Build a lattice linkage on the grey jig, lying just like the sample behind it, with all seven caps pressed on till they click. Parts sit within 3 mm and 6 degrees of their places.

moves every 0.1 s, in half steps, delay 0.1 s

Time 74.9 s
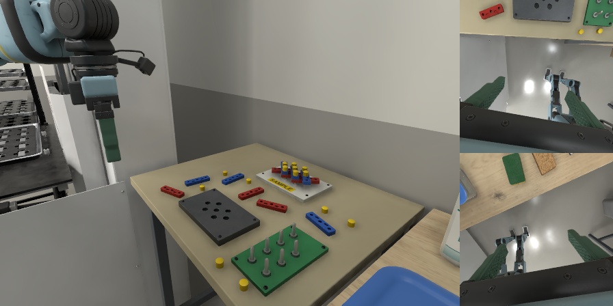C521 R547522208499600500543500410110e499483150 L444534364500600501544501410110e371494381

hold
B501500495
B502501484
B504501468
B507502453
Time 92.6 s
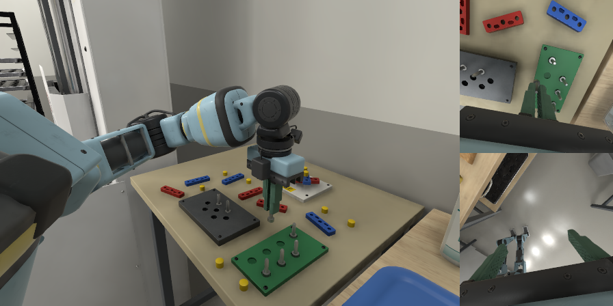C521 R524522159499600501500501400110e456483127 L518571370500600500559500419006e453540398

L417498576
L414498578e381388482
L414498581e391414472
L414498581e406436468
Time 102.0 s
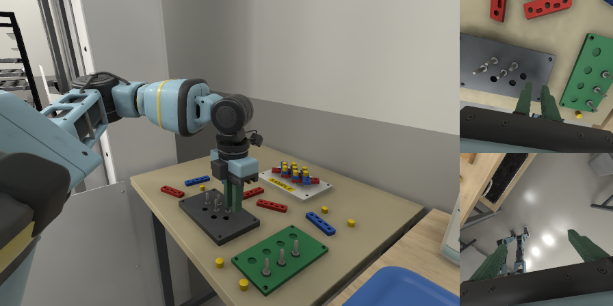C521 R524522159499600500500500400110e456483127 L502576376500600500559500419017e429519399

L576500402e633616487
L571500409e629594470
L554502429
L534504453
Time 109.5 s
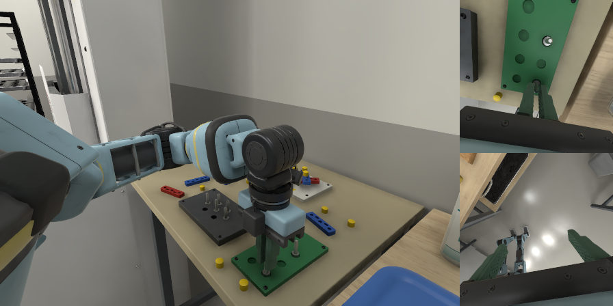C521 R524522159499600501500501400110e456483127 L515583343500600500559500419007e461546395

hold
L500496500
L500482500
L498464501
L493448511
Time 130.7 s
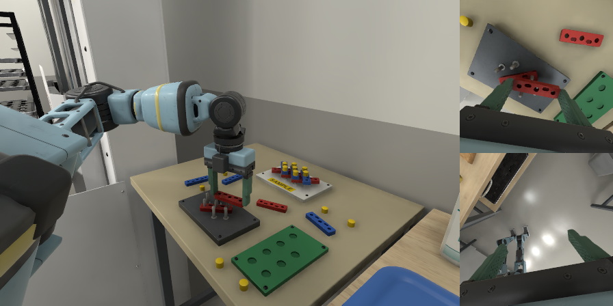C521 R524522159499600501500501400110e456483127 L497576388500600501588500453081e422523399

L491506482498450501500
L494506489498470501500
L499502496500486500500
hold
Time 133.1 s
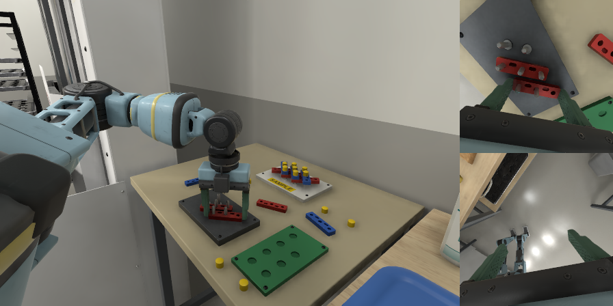C521 R524522159499600501500501400110e456483127 L496585384500600500599500484081e420521398

hold
L500496500
L500482500
L501466502
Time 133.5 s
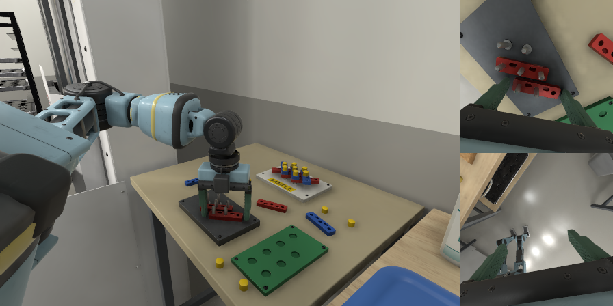C521 R524522159499600500500500400110e456483127 L495586384500600500599500484092e420521398

L508460504500504500500
L517464509500508500504
L548476526500518500500
L578490540500528500500
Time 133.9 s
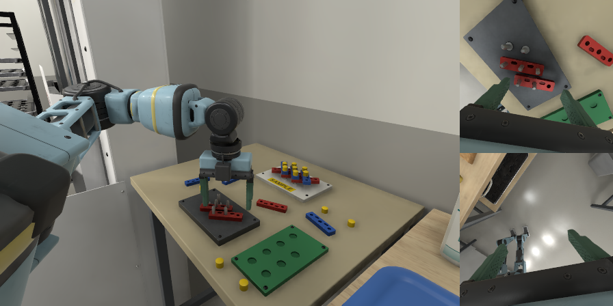C521 R524522159499600501500501400110e456483127 L497578385500600500598500481096e421521398

L598500553500532500500
L603504556500530500500
L590514549501526502500
L571526538503518500500
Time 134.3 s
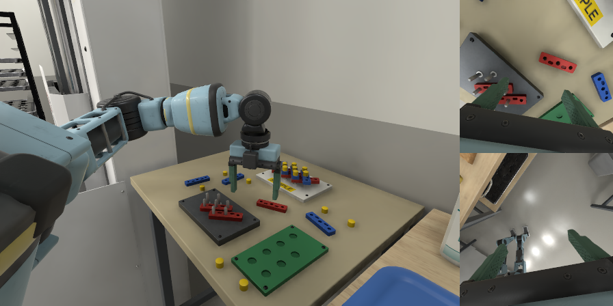C521 R524522159499600500500500400110e456483127 L516577395500600499592500461096e440530400

L541536523502510499500
L516538510
L504524505
L501508502
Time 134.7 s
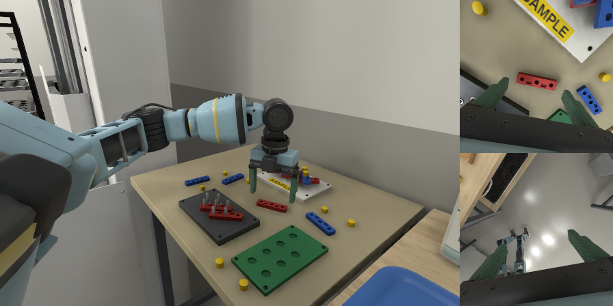C521 R524522159499600500500500400110e456483127 L526583401499600499588500453096e450536399

hold
hold
L500514500
L500526500
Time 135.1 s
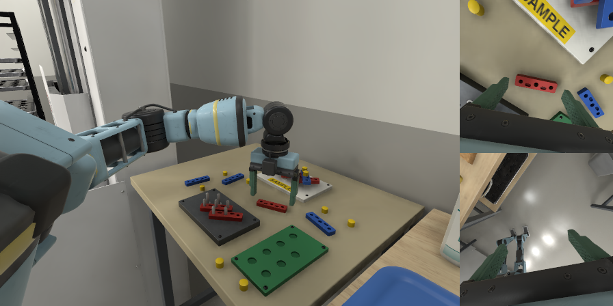C521 R524522159499600500500500400110e456483127 L526584401500600500588500453096e450536399

L499528498
L500522500500500500460
L500514500500500500460
L500504500500500500460
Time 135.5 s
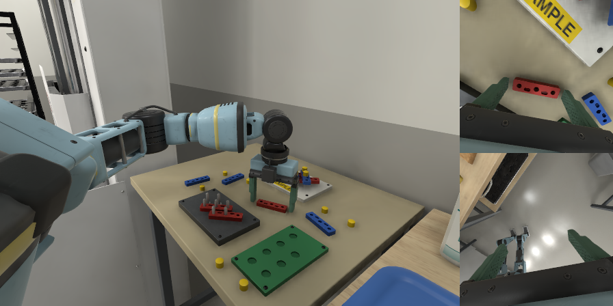C521 R524522159499600500500500400110e456483127 L526590401500600500588500453094e449537399

L500500500500500500460
L500496500500500500490
L500480500500500500490
L500460500500500500490
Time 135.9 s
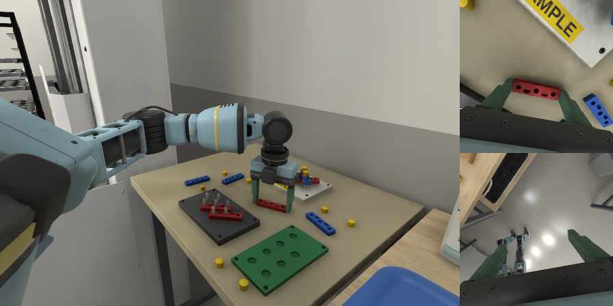C521 R524522159499600500500500400110e456483127 L526590401499600500588500453081e449537399

L496450501500502500500
L490450500500508500500
L484460500500522500500
L479474499500536500500
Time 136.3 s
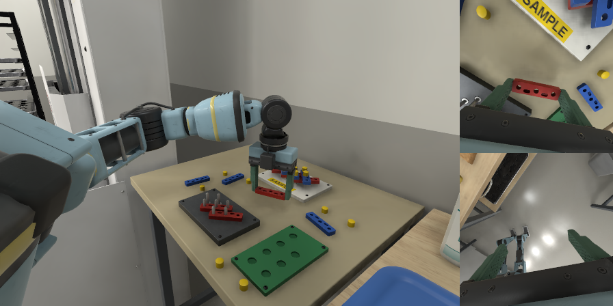C521 R524522159499600500500500400110e456483127 L525579401500600500586500449081e449535399

L473482501500554500500
L466488502500570500500
L457494501498582501500
L452498500498590501500
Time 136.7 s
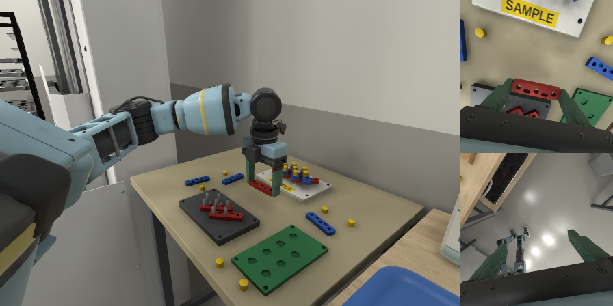C521 R524522159499600500500501400110e456483127 L518576401500600501556500417081e443532400

L447500501500594500500e446478502
L446500502499596498500
L447498501497594500500
L447500501498594501500
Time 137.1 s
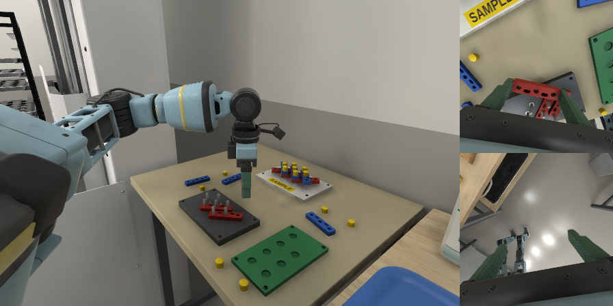C521 R524522159499600501500501400110e456483127 L507576401501600500489500401081e431527400

L447500501500594500500
L447498501500596500500e449482490
L448498502500596500500e450486488
L450500501498594501500e450490488
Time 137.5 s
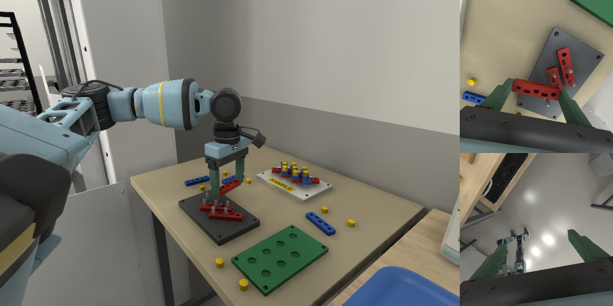C521 R524522159499600501500501400110e456483127 L496576401500600500427500431081e420522398

L453500502498590501500
L460502501500586500500
L467504500500574500500
L474504500500558500500
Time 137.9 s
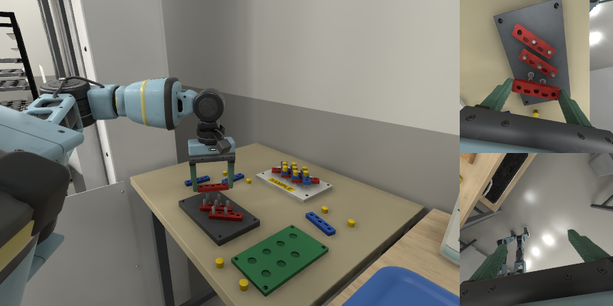C521 R524522159499600500500500400110e456483127 L486576402500600500401500489081e411519395

L486504501500540500500
L493504501500524500500
L497502500500512500500
hold
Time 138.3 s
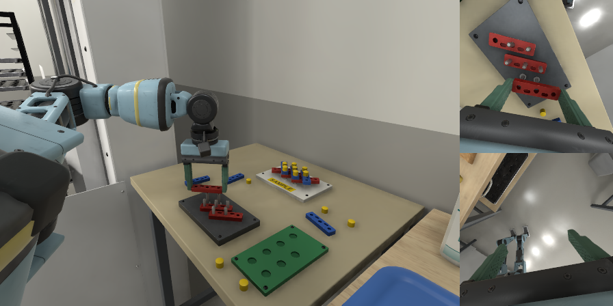C521 R524522159499600500500500400110e456483127 L483577402500600500401500516081e407518394

L500500500
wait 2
L499504498
L499508498
L500510500
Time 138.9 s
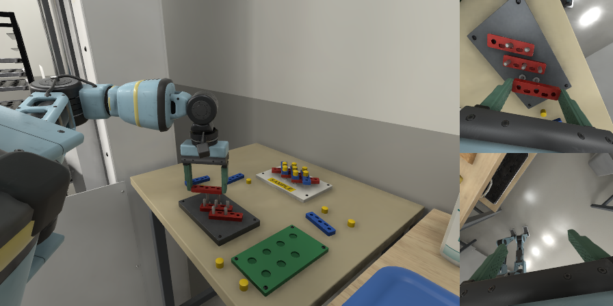C521 R524522159499600500500500400110e456483127 L483578401500600500401500516081e407518394

L500514500
L500520500
L500522500e501508502
L500524500
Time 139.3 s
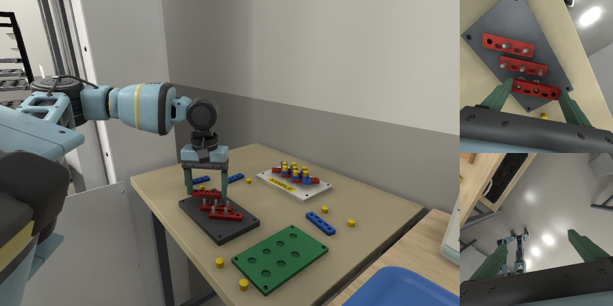C521 R524522159499600500500500400110e456483127 L483582401500600500401500516081e407518394

L500524500
L500520500
L500514500
hold
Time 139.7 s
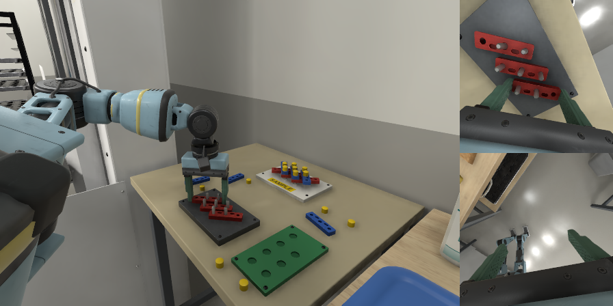C521 R524522159499600501500501400110e456483127 L483586401500600500401500516081e408519394

hold
hold
L500502500500500500511
hold
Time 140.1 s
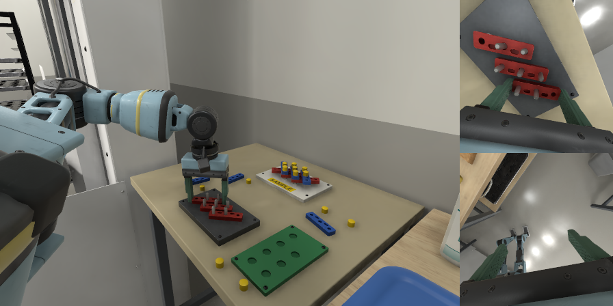C521 R524522159499600500500500400110e456483127 L483586401500600500401500516083e408519394

hold
hold
L500496500
L500480500
L498462501500498500500
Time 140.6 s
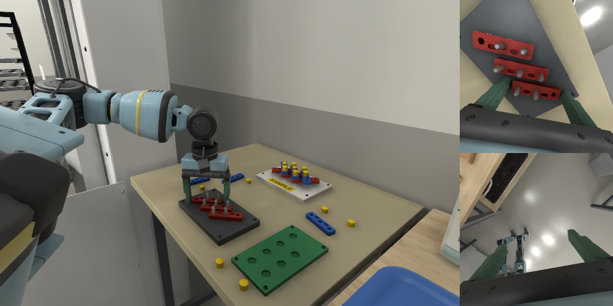C521 R524522159499600500500500400110e456483127 L483586401500600500401500516092e407519394

L496456508500492500500
L495460522498482501504
L485474558498462501500e493500498
L473490595500444500500e493502498
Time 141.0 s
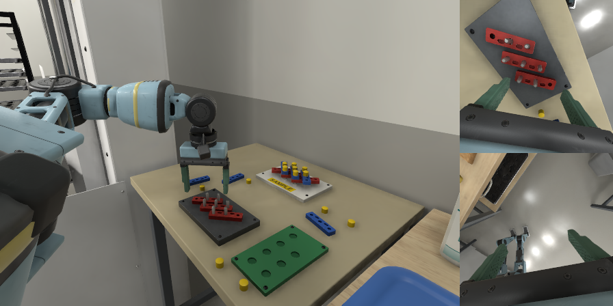C521 R524522159499600501500501400110e456483127 L482578404500600500400500510095e406518394

L465498617500436500500e496500498
L464502623501438502500e507500502
L467512610503450500500e515504506
L473524588503464500500
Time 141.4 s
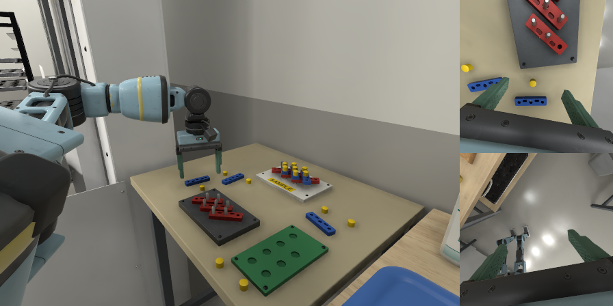C521 R524522159499600501500501400110e456483127 L475577426500600499406500467096e406518394

L484536554501480502500
L493540523
L499528506
hold
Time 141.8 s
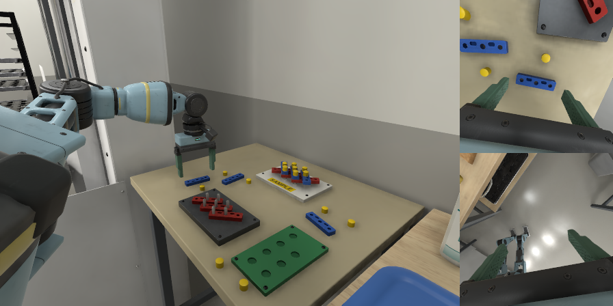C521 R524522159499600501500501400110e456483127 L472583439500600499413499451096e409520395

L500500500
hold
L500502500
L500514500
L500524500
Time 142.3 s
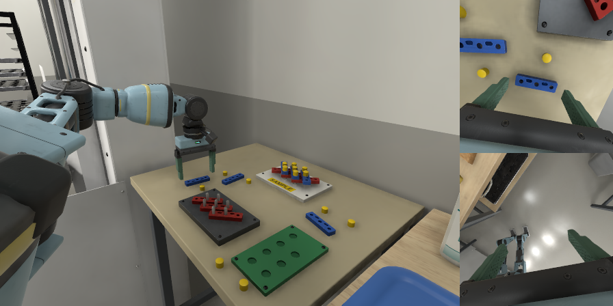C521 R524522159499600500500500400110e456483127 L472585439500600500413500451096e410520395

L500526500
L500522500500500500460
L500514500502500499460
L500506500500500500460
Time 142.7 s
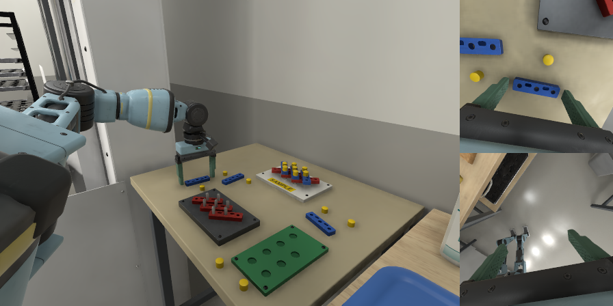C521 R524522159499600500500500400110e456483127 L472590439500600500413500451094e410520395

L500500500500500500460
L500498500500500500490
L500484500500500500490
L502466499500498500490
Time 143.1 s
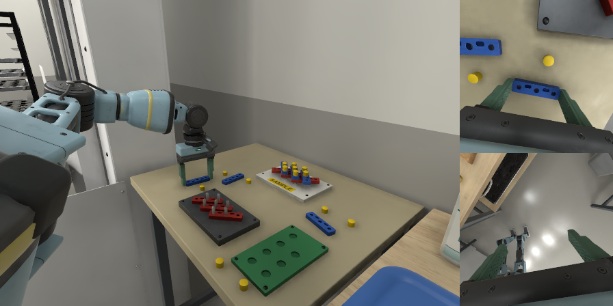C521 R524522159499600500500500400110e456483127 L472590439500600500413500451081e410520395

L503446490500496500500
L507436479500490500500
L512448454500470500500e485492494
L521470430500450500500
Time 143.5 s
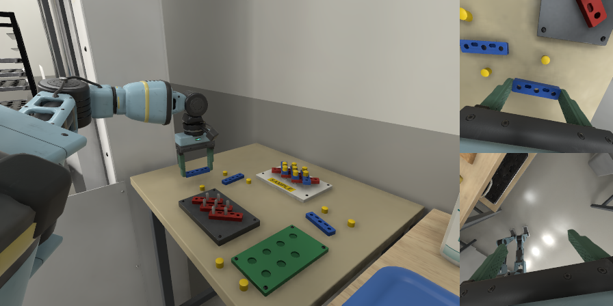C521 R524522159499600500500500400110e456483127 L472580437500600500415500448081e409518395

L529488408500438500500
L533498393500432500500
L531500391499430498500
L529502398497432500500e504500502
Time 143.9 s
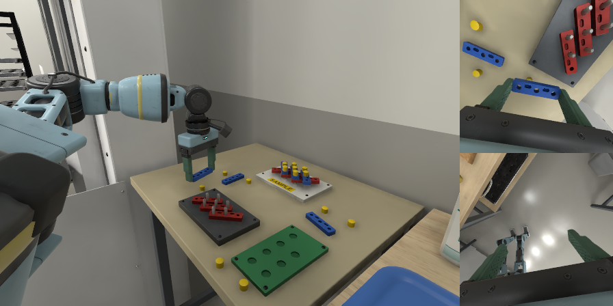C521 R524522159499600500500500400110e456483127 L478576419500600501444501417081e406516393

L523506426497444500500
L515510455498460501500
L507508479498480501500
hold
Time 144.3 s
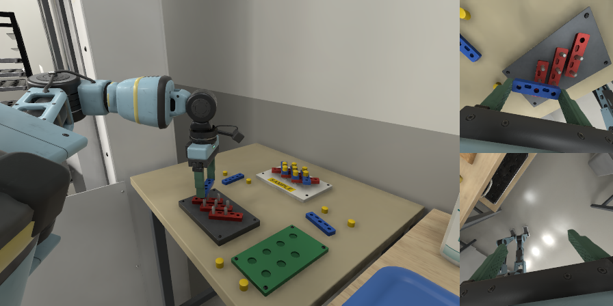C521 R524522159499600500500500400110e456483127 L483577402500600500482500402081e407515393

hold
L500500500
hold
L500502500
L498504501
L498510501502498499500
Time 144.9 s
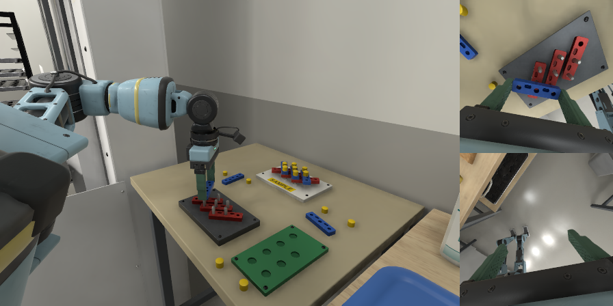C521 R524522159499600500500500400110e456483127 L483578401499600500484500401081e407515394

L500514500
L500518500500500500500
L500520500
L500520500
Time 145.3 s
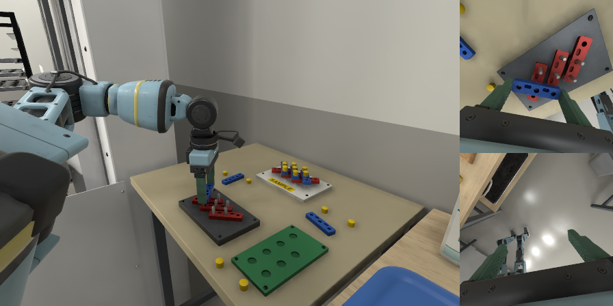C521 R524522159499600501500501400110e456483127 L483580402500600500485500401081e407515394

L500516500
L500508500
hold
hold
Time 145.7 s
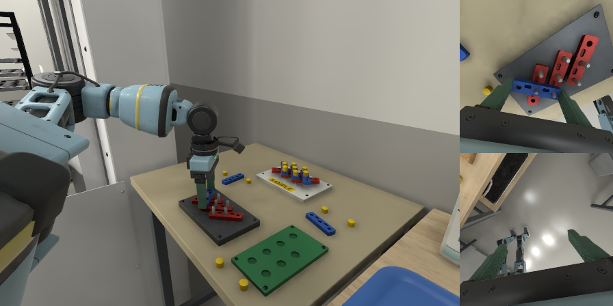C521 R524522159499600501500501400110e456483127 L483584402500600500485500401081e408515394

L500502500500500500511
hold
L500500500
hold
L500490500
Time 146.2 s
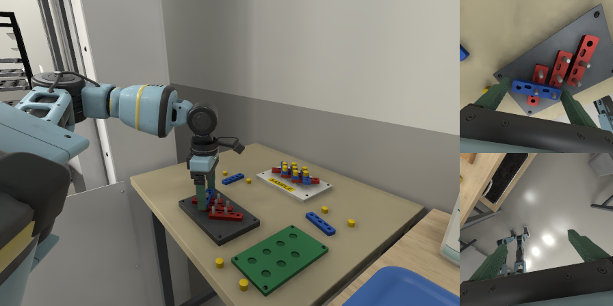C521 R524522159499600500500500400110e456483127 L483584402500600500485500401092e408516394

L500472500
L506464511500508500500
L512470529500522500500
L527482557500540500504
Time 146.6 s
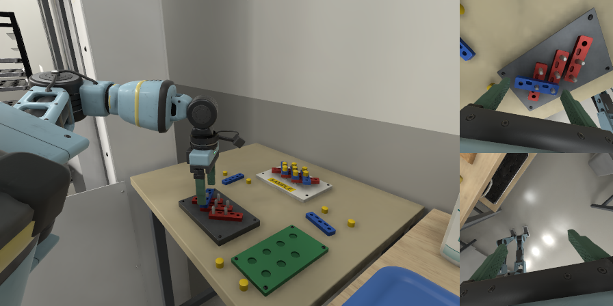C521 R524522159499600501500501400110e456483127 L483579402500600500483500402092e408515394

L542492592500554500500
L551498613500562500500
L553502619500564500500
L548508610500556500500
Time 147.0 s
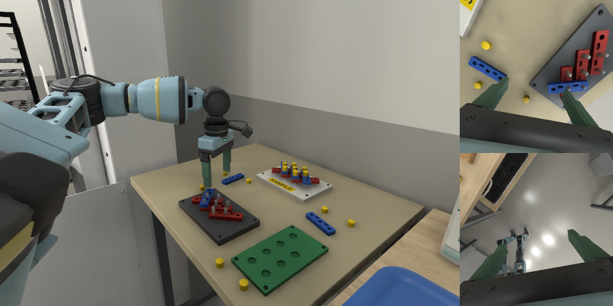C521 R524522159499600500500500400110e456483127 L491576420500600500448500414096e418519397

L542518595502542499500
L532530569503526500500
L518540539503512500500
L508536517
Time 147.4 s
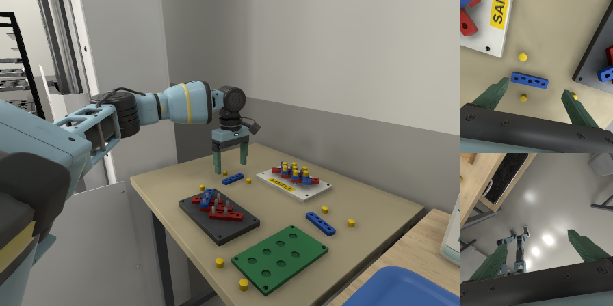C521 R524522159499600500500500400110e456483127 L500580440500600499424499435096e434527400

hold
L498504501
hold
hold
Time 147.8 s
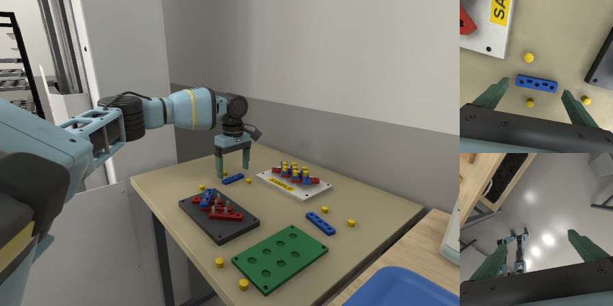C521 R524522159499600501500501400110e456483127 L501584442500600500423500436096e436529400

L500514500
L499526498500498500500
L499528498
L500522500500500500460
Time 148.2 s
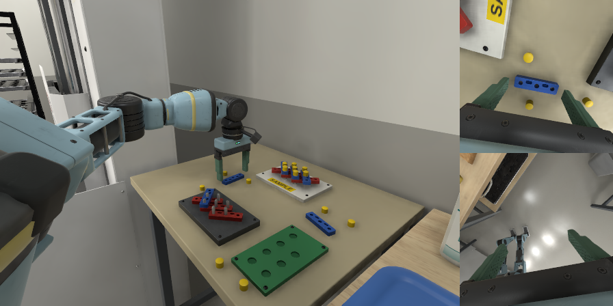C521 R524522159499600501500501400110e456483127 L501587442500600500423500436096e436529400

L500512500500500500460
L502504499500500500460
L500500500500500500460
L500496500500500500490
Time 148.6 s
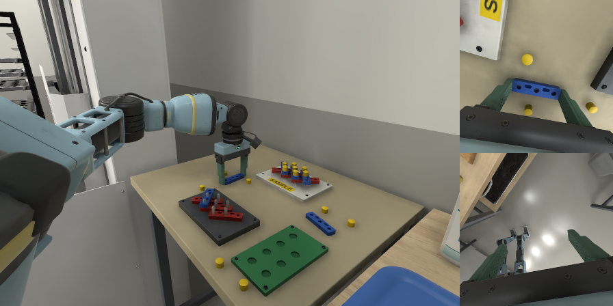C521 R524522159499600500500500400110e456483127 L501590441500600500423500436081e436529400

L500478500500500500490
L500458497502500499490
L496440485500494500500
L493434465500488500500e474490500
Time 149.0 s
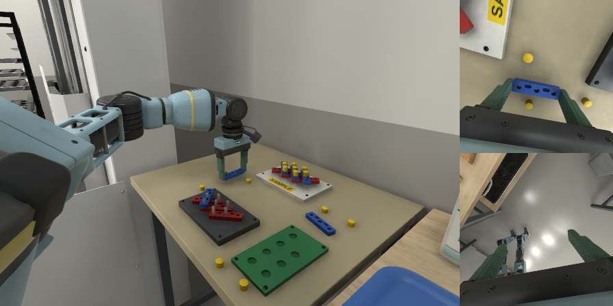C521 R524522159499600500500500400110e456483127 L500584441500600500424500435081e435528400

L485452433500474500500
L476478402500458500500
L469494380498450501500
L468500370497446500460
